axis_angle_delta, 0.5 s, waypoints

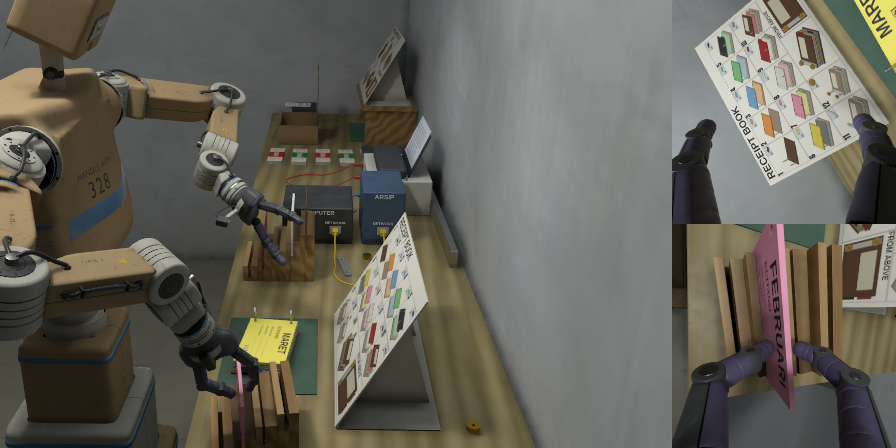R 376 -313 132, 36 31 -88, 92 3 39, 16, tips 0 -17 146, 0 16 146. L 442 74 234, 74 -46 -49, -26 48 -84, 126, tips 0 74 146, 0 -74 147. Base. Camera 510 -1379 859, 2 93 -37, 100 -1 2

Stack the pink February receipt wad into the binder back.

right position: 0.0 0.1 -0.5; rotation: 0.90 0.44 -0.03 0.4; gripper: 0.6; thumb: 0.0 0.5 0.0; index: 0.0 -0.5 0.0
left position: 0.0 0.0 0.0; rotation: -0.08 0.69 -0.72 0.2; gripper: 12.1; thumb: 0.0 -0.6 0.0; index: 0.0 0.5 0.0
base: 0.0 0.0 0.0
